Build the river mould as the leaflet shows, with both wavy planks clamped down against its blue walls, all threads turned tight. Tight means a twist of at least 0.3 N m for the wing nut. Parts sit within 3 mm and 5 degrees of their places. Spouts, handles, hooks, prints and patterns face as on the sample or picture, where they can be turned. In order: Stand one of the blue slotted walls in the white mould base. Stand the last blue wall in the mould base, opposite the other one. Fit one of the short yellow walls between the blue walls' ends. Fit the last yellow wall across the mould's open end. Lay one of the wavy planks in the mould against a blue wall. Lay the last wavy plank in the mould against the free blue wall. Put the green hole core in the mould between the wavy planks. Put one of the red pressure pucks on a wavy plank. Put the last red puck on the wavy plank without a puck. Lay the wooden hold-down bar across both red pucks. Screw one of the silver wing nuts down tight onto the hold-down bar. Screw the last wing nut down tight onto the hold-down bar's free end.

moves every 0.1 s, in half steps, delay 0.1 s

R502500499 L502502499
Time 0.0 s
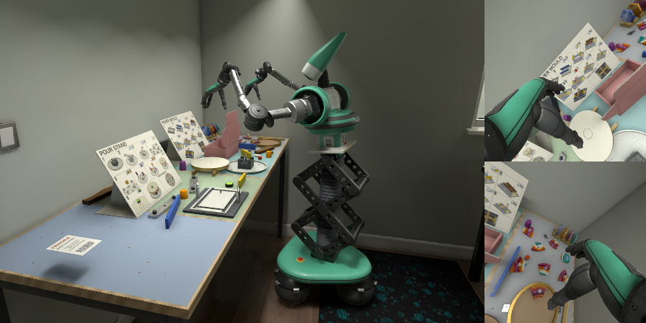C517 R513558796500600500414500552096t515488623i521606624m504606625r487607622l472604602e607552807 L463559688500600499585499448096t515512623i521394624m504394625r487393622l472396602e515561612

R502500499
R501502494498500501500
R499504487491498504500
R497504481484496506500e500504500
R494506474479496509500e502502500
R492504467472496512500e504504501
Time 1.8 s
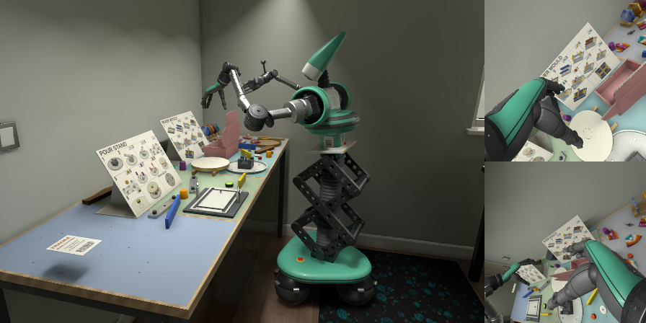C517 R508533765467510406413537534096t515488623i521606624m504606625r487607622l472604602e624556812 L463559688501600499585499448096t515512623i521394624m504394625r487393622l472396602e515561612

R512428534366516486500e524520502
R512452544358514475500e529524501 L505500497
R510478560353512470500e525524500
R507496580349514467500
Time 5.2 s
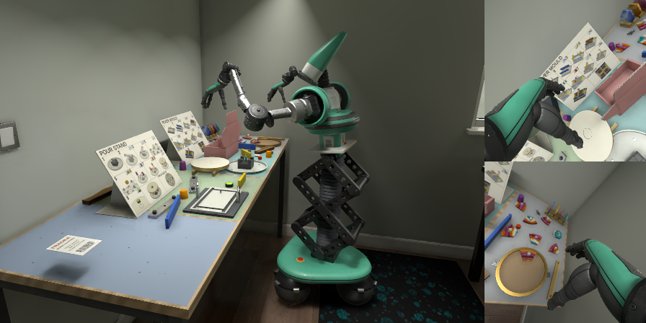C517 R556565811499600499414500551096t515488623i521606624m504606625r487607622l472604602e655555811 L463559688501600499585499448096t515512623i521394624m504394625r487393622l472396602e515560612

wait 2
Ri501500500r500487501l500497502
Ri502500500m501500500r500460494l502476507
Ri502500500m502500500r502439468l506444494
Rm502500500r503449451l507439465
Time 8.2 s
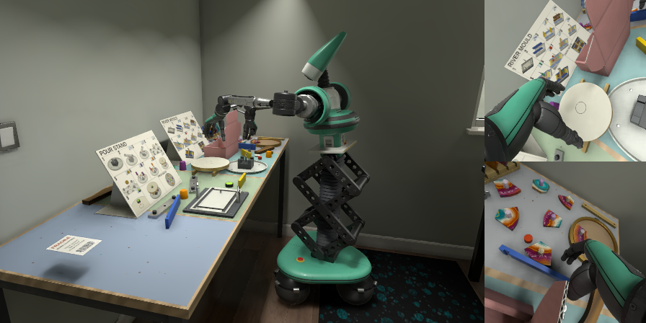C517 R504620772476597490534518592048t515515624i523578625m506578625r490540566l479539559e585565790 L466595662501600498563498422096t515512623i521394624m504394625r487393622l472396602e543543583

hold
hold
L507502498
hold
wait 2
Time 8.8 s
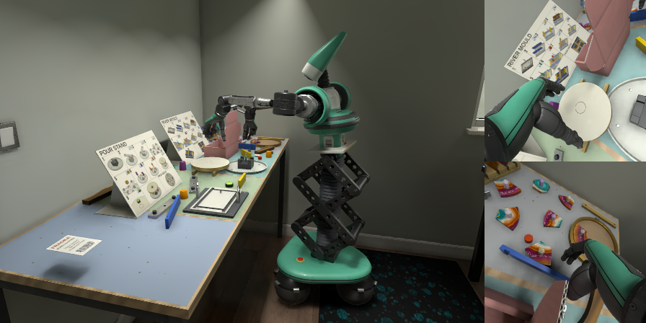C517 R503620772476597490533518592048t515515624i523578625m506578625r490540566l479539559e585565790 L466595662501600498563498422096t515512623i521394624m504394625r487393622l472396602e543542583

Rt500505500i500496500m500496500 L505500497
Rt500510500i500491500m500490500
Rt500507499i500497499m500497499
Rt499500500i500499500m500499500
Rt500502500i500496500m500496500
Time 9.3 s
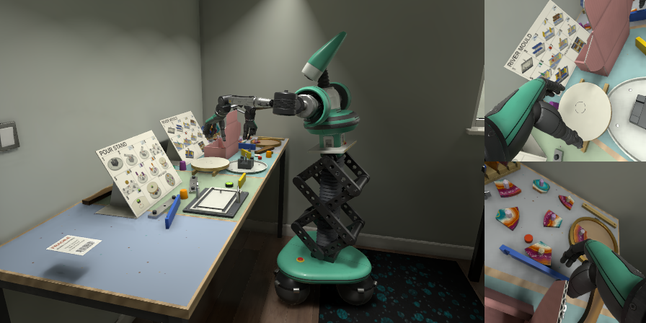C517 R503620772476597490533518592034t515523624i523572625m506572625r490540566l479539559e585565790 L467595662501600498563498422096t515512623i521394624m504394625r487393622l472396602e543542583

Ri500496500m500496500
Rt500504500i500495500m500495500
Rt500507499i500497500m500497499
Rt502522493i499489497m500490496r500500498l500501498
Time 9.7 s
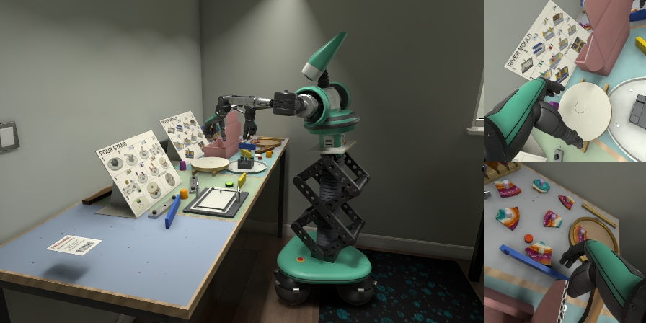C517 R503620772476597490533518592029t515524624i524568625m506568625r490540566l479539559e585565790 L466595662501600498563498422096t515512623i521394624m504394625r487393622l472396602e543542583

Rt500501500i500499500m500499500r500501500l500501500
Ri500502501m500502502r500500501l500500501
Rr500500501
Rm500502501
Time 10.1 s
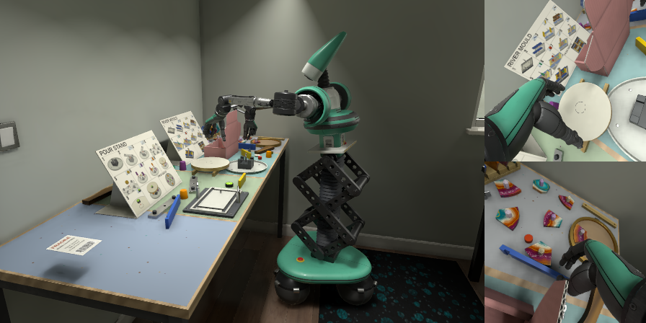C517 R503620772476597490533518592022t515529624i523566625m506566625r490540566l478539559e585565790 L466595662501600498563498422096t515512623i521394624m504394625r487393622l472396602e543542583

hold
hold
R503512497
R504524493
R506536493502500500500
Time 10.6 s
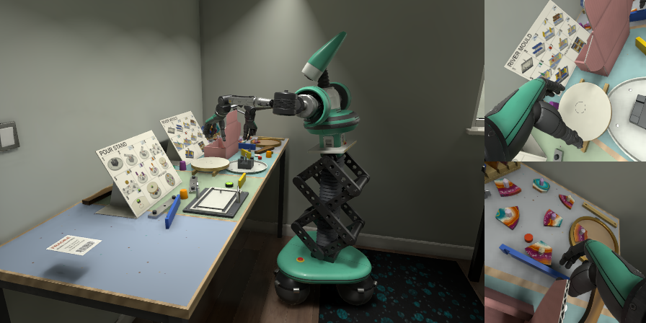C517 R504621772476597490533518592025t515527624i523567626m506567626r490540566l478539560e585565790 L467595662501600498563498422096t515512623i521394624m504394625r487393622l472396602e543542583

R505538495
R505538497
R502530499
R502518499
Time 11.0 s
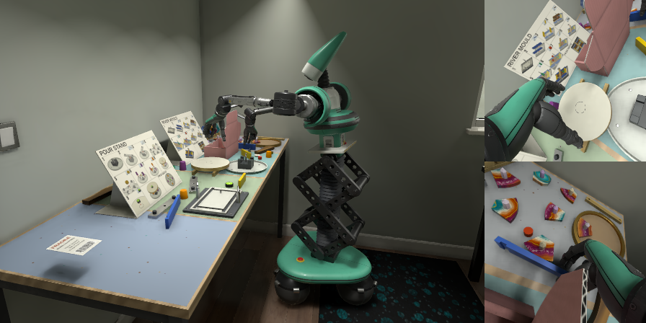C517 R504629771476597490533518593025t515527624i523567626m506567626r490540566l478539560e584569789 L466595662501600498563498422096t515512623i521394624m504394625r487393622l472396602e543542583

hold
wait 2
R504500501t500505500i500494500m500494500
hold
Rt500505500i500494499
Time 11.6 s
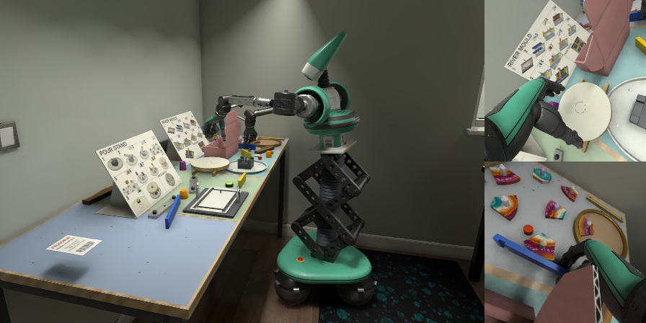C517 R504630771476597490533518593024t515527624i523566626m506566626r490540566l478539560e584570789 L466595662501600498563498422096t515512623i521394624m504394625r487393622l472396602e543542583

Rt500504500i500494499m500494499
Rt500503500i500495500m500494500
Rt500504500
Rt500499500i500496500m501500500
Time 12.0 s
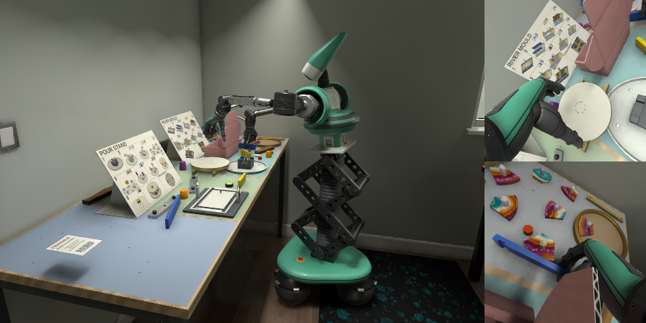C517 R504630771476597490533518593010t515533624i523558625m506558625r490540566l478539560e585570789 L466595662501600498563498422096t515512623i521394624m504394625r487393622l472396602e543542583

Rt500503499i500498499m500498499
R502500499t501511496i499495498m500494497r500500498l501500498
Rt502519494i498493497m499491496r500500497
Rt502521493i498491497m499491496r500500497l501500497
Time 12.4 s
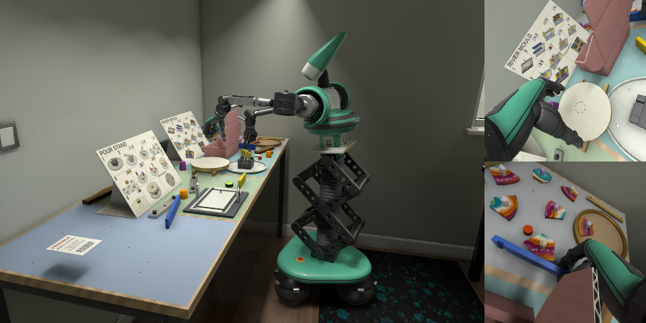C517 R504630771476597490533518593008t515533624i524556625m506557625r490540566l479539560e585570789 L466595662501600498563498422096t515512623i521394624m504394625r487393622l472396602e543542583

Rt502519493r500500497l501500497
Ri499490496m499490495r500500497
Rt501517494r500500497l501500498
Rm500490495r500500497l500500498
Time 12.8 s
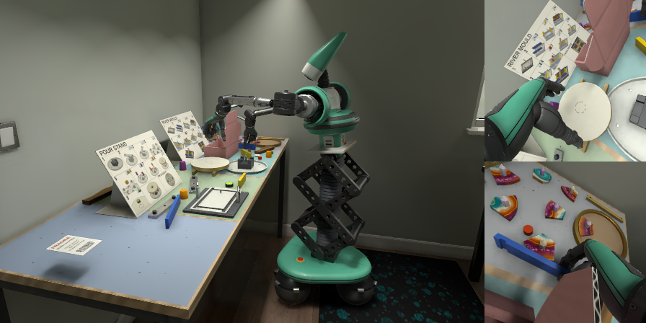C517 R504630771476597490533518593006t515535624i524557626m506557625r490540562l479539556e585570789 L467595662501600498563498422096t515512623i521394624m504394625r487393622l472396602e543542583

R504488499
R504470499r500501497l500500498
R505440503e493470502
R508412510e498458508
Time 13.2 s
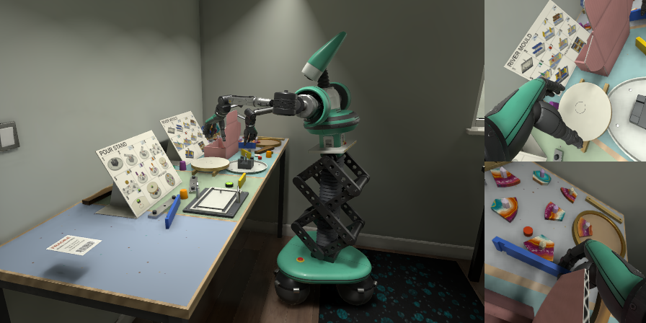C517 R504627771476597490533518593006t515535624i524556625m507556625r490540559l479539554e585569789 L466595662501600498563498422096t515512623i521394624m504394625r487393622l472396602e543542583

R512390517r499501499l500501499e503452513
R517382523e508440516
R518378521e511414515
R515374516r500501499l500501499e509390504
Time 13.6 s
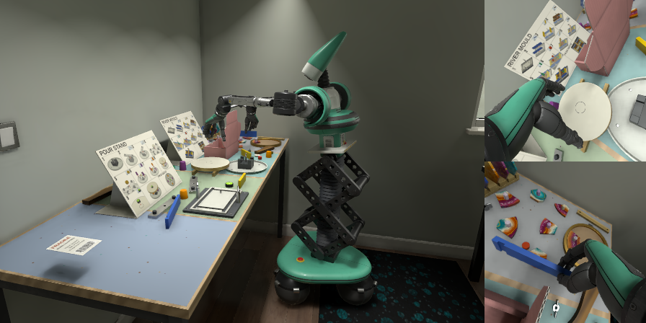C517 R506607774476597490533517593006t515535624i524556625m507556625r490541557l479540552e587558793 L466595662501600498563498422096t515512623i521394624m504394625r487393622l472396602e543542583

R507374498e504380484
R497376477e493382461 Le482520508
R487382453e483388436
R478390439e479400419
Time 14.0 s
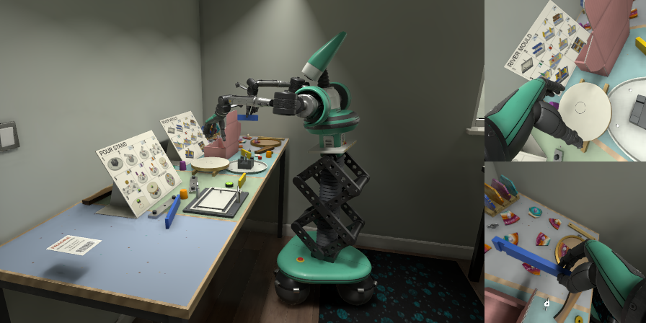C517 R507581775476597491533517593006t515535624i524556625m507556625r490542556l478541551e589534792 L467595662501600498563498422096t515512623i521394624m504394625r487393622l472396602e543542583

R472396431e469430410
R468396428500500502500e461458408 L503500497
R465404432
R457410440
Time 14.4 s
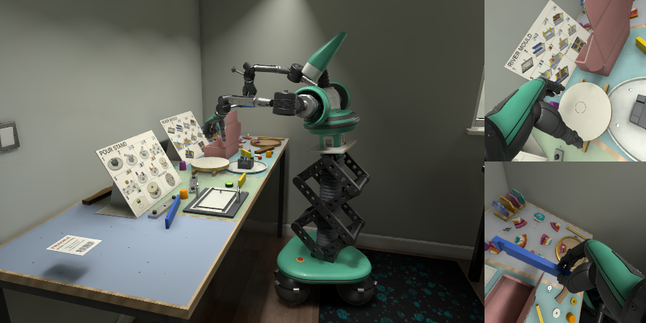C517 R501559762476597491534517593006t515535624i524556625m507556625r490542556l478541551e584517775 L466595662501600498563498422096t515512623i521394624m504394625r487393622l472396602e543542583

R462444456
R476492473
R490518489
R500516500
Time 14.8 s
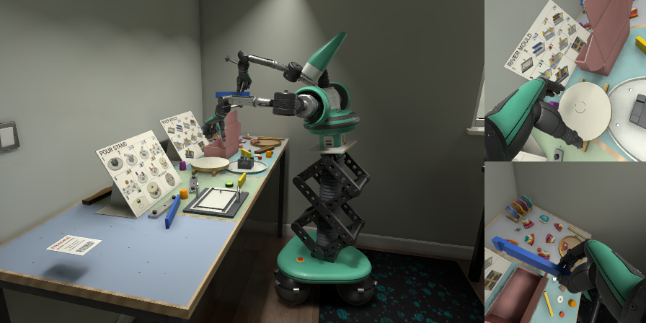C517 R493547752477597491534517593006t515535624i524556625m507556625r490542556l478541551e577516758 L466595661501600498563498422096t515512623i521394624m504394625r487393622l472396602e543542583

hold
R506502499
hold
hold
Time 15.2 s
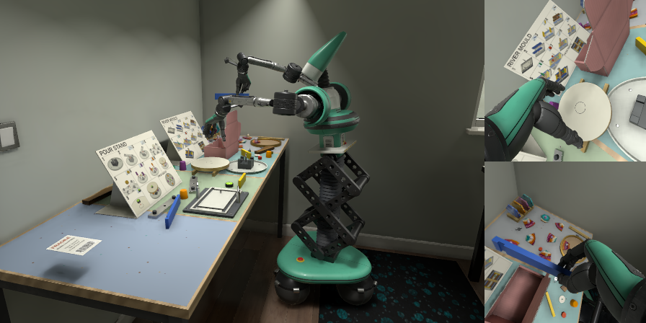C517 R492549752476597491534517593006t515535624i524556625m507556625r490542556l478541551e576517758 L467595662501600498563498422096t515512623i521394624m504394625r487393622l472396602e543542583

hold
B499503502
B498507504
B496513508
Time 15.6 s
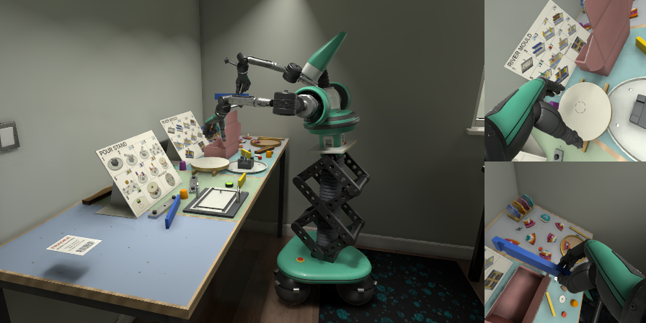C517 R492549752476597491534517593006t515535624i524556625m507556625r490542556l478541551e576517757 L466595661501600498563498422096t515512623i521394624m504394625r487393622l472396602e543542583

B494519511
B492524514
B491529516
B490533520
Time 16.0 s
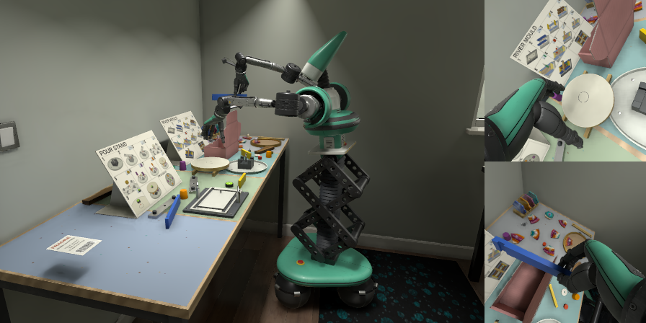C517 R488549741476597490531517594006t515535624i524556625m507556625r490542556l478541551e572517749 L465595650501600498565498424096t515512623i521394624m504394625r487393622l472396602e544542573

B488537522
B487540524
Rt502518494i497490496r500501499l500501500 B486543526
B485546528
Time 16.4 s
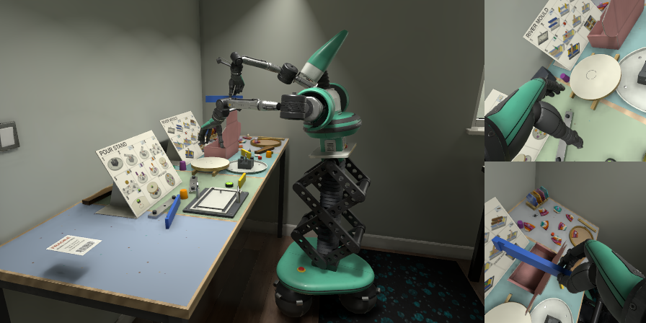C517 R481549717477597488525517595006t515535624i524556625m507556625r490542556l478541551e565517731 L464595625502600498570498428096t515512623i521394624m504394625r487393622l472396602e548542554

B484548529
B484549529
B483550529
B483550529
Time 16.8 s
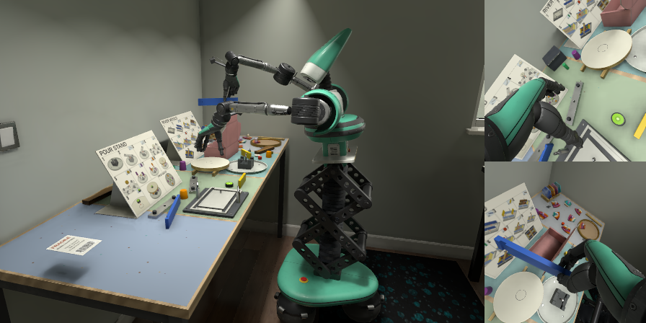C517 R475549685478597487517517597006t515535624i523556625m507556625r490543556l478542551e557517706 L466595592502600499575498434096t515512623i521394624m504394625r487393622l472396602e555542528

B484549529
B484547529
B485546528
B486544526
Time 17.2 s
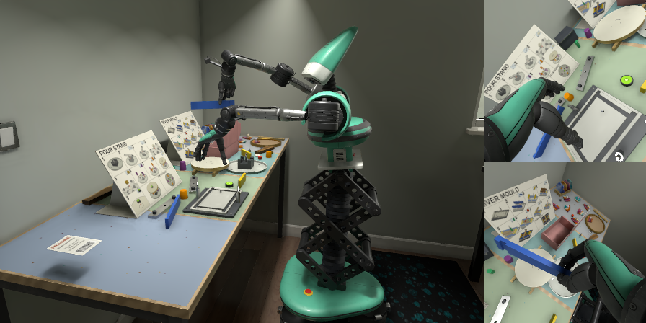C517 R471549652479597485509517598006t515535624i523556625m507556625r490543556l478542551e551517680 L470595558502600499581498441096t515512623i521394624m504394625r487393622l472396602e564542502

B487541524
B488537522
B489533520
B491529518
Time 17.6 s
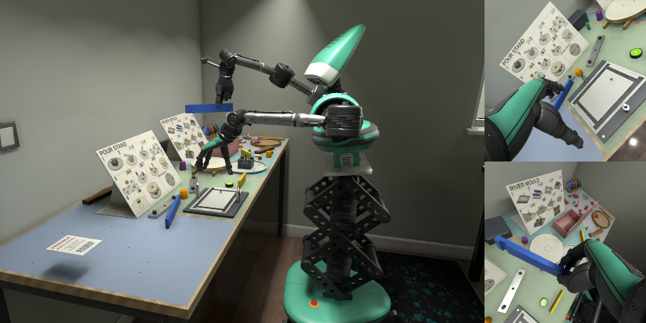C517 R470549623480597484502517599006t515535624i523556625m507556625r490543556l478542551e548517657 L475595530502600499585498447096t515512623i521394624m504394625r487393622l472396602e573542481

B492524515
B494519511
B496514508
B496509507
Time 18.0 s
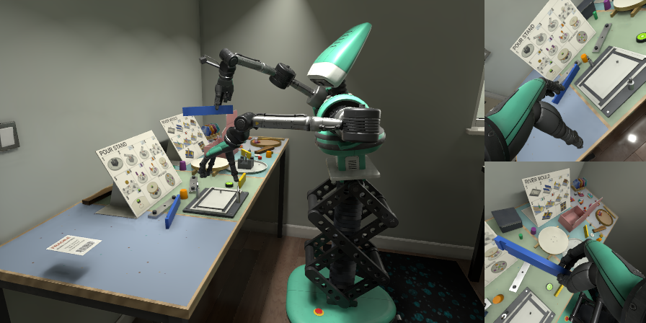C517 R471549606481597483498517599006t515535624i523556625m507556625r490543556l478542551e546517643 L480595513502600499587498450096t515512623i521394624m504394625r487393622l472396602e579542469

hold
hold
hold
hold
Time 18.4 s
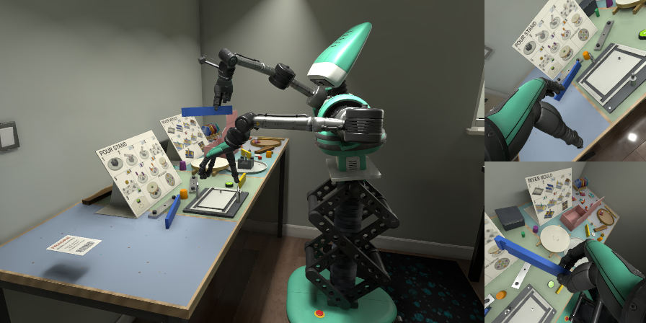C517 R470549604481597482497517598006t516535624i523556625m507556625r490543556l478542551e546517640 L480595511502600499587498451096t515512623i521394624m504394625r487393622l472396602e580543466

hold
hold
R499502496
hold
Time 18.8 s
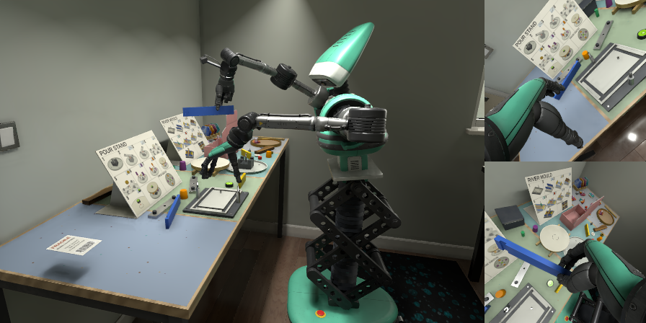C517 R472549603481597482496517598006t516535624i523556625m507556625r490543556l478542551e546518639 L482595510502600499587498451096t515512623i521394624m504394625r487393622l472396602e581543466

hold
hold
R502514490502490500500
R498532481504478501500
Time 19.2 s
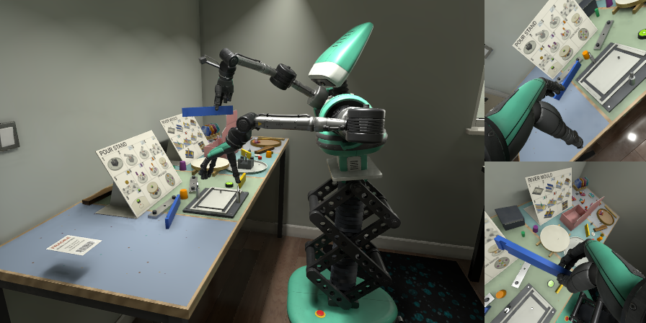C517 R471549603481597482496517598006t516535624i523556625m507556625r490543556l478542551e546518639 L481595510502600499587498451096t515512623i521394624m504394625r487393622l472396602e581543466

R493558469506464501500
R489576460506452501500e477540525
R487590452508442502500e474554529
R484594449507438504500e473562526
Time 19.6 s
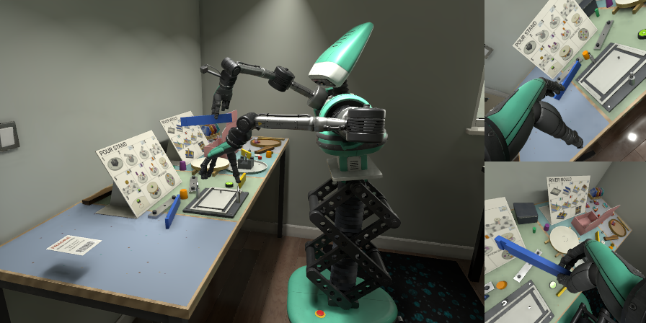C517 R469559598485597482473514595006t516535624i523556625m507556625r490543556l478542551e544521642 L481595510502600499587498451096t515512623i521394624m504394625r487393622l472396602e581543466

R484596447507436506500e473568524
R486598447506436508500e475578525
R486600447506434508500t501517494e479576519
R484594447506436508500e488566516
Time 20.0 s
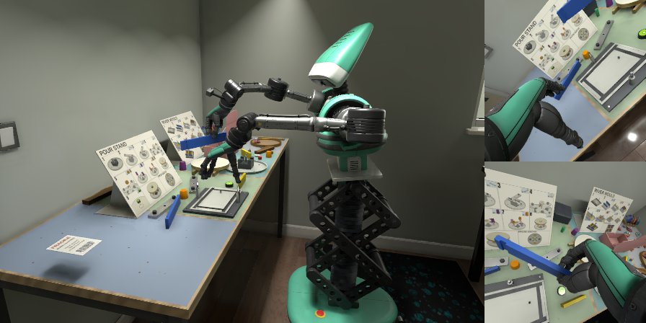C517 R466579588491598482433508574006t516535624i523556625m507556625r490543556l478542551e539535646 L481595510502600499587498451096t515512623i521394624m504394625r487393622l472396602e581543466

R486592449504440507500e489572510
R489586454502444507500e491570510
R490566465501456506500
R493546478501470506500
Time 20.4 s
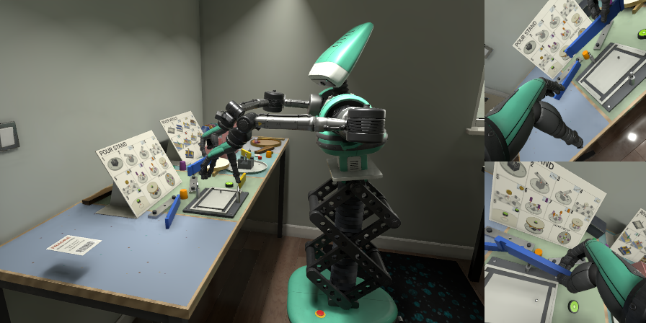C517 R463598577495598482408503539006t515535624i523556625m507556625r490543556l478542551e537548648 L481595510502600499587498451096t515512623i521394624m504394625r487393622l472396602e581543466

R497522489
R501508494500496502500
hold
hold
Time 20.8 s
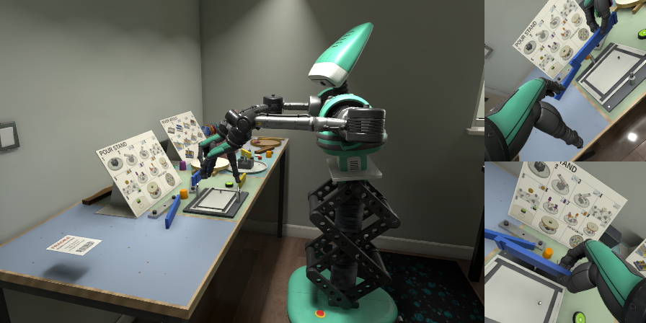C517 R462604574495598481403500526006t515535624i523556625m507556625r490543556l478542551e536552648 L481595510502600499587498451096t515512623i521394624m504394625r487393622l472396602e581543466

hold
hold
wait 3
R501512488
R501526478498500500500e500536482
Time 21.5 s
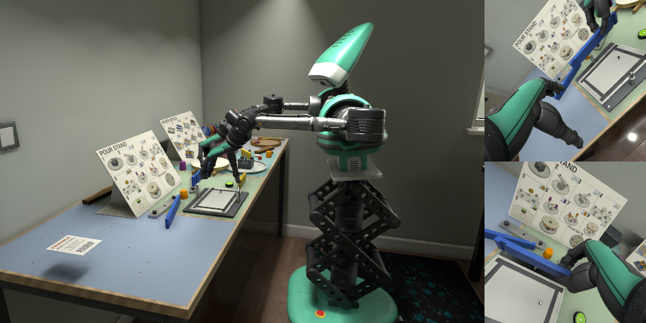C517 R462604574495598481403500526006t515535624i523556625m507556625r490543556l478542551e536552649 L481595510502600499587498451096t515512623i521394624m504394625r487393622l472396602e581543466

R500542473496498499500
R501554480494498499500
R501560488494500499500
R501562496496500499500
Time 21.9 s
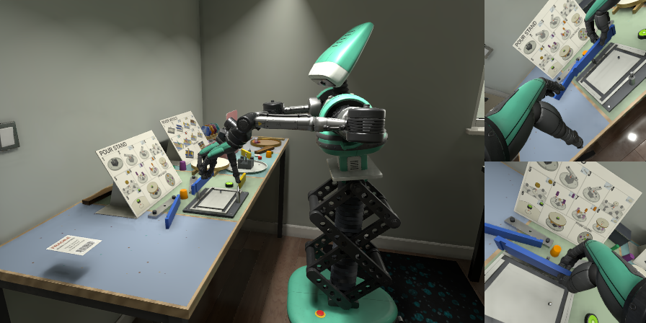C517 R461613570497598478403502525006t515535624i523556625m507556625r490543556l478542551e537559645 L481595510502600499587498451096t515512623i521394624m504394625r487393622l472396602e581543466

R502552499496500499500
R502540499496500499500
R502522499t500517494
hold
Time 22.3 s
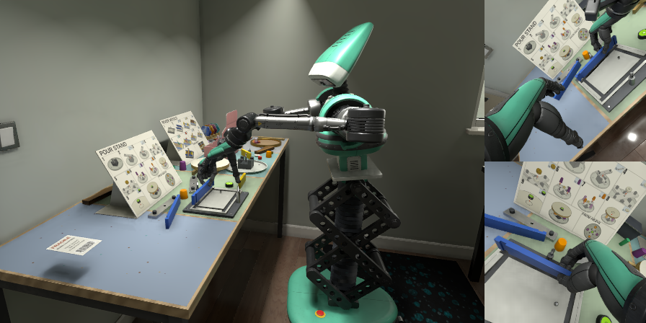C517 R461623569498597476403504525006t515535624i523556625m507556625r490543556l478542551e537565644 L481595510502600499587498451096t515512623i521394624m504394625r487393622l472396602e581543466

hold
hold
R504502499502500499500
R504504499505500497500
R504508499505500497500
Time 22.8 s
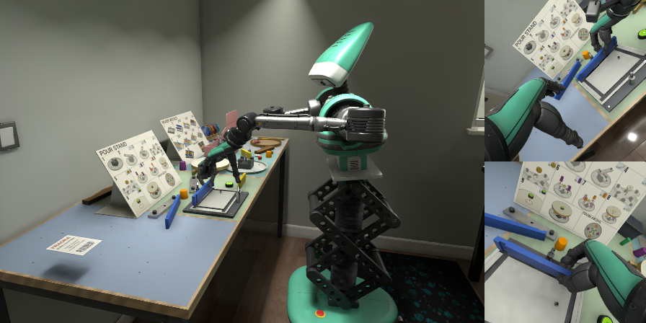C517 R461623570498597476403504525006t515535624i523556625m507556625r490543556l478542551e537565644 L481595510502600499587498451096t515512623i521394624m504394625r487393622l472396602e581543466

R504510499e503516495
R504512499e503520497
R501508496e503514495
R501506494
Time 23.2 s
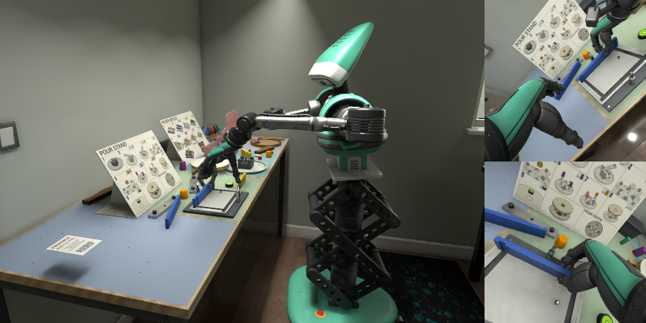C517 R462625570499598478403505525006t515535624i523556625m507556625r490543556l478542551e538567643 L481595510502600499587498451096t515512623i521394624m504394625r487393622l472396602e581543466

R503506497500500502500
R504510499498500501500
R504514501496500501500
hold
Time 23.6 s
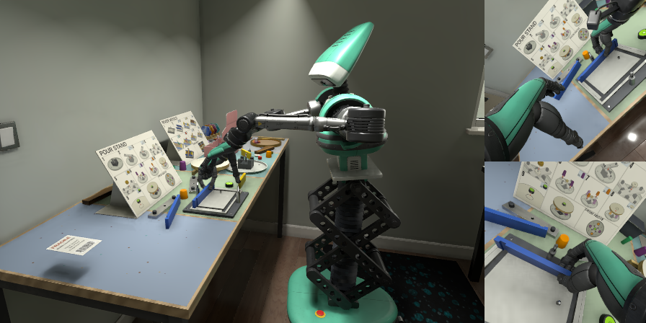C517 R462626569499597478403504525006t515535624i523556625m507556625r490543556l478542551e538568643 L481595510502600499587498451096t515512623i521394624m504394625r487393622l472396602e581543466

hold
hold
hold
R502504499 Lr500504501
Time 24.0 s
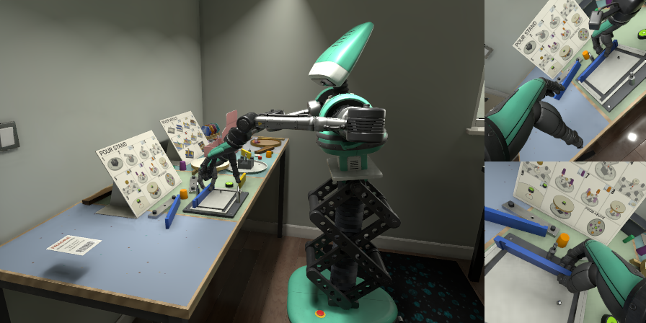C517 R462627569498597476403505525006t515535624i523556625m507556625r490543556l478542551e538569643 L481595510502600499587498451096t515512623i521394624m504394625r487393622l472396602e581543466

Li501500500m501500500r500524499l501512505
Li502500500m502500500r501558481l504543504
Li502500500r502560455l507563481
Lr503539450l506550456
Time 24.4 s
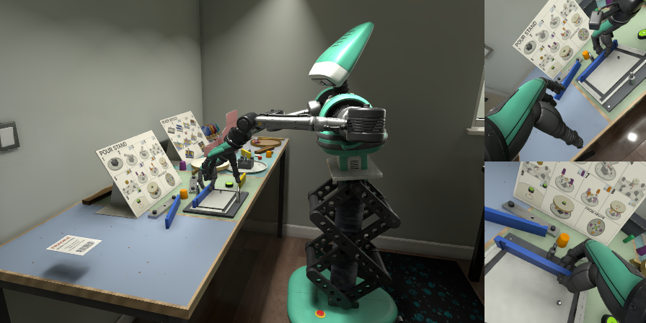C517 R462627569498597476403505525006t515535624i523556625m507556625r490543556l478542551e538569643 L481595510502600499587498451096t515512623i522395624m505394625r488437613l474425609e581543466

Ll503523457
Li501500500l500502475
Lr500500496l500500494
Rt500511496i499493497m499494497 Lt500497501i500507501m500504500r500499496l500499496
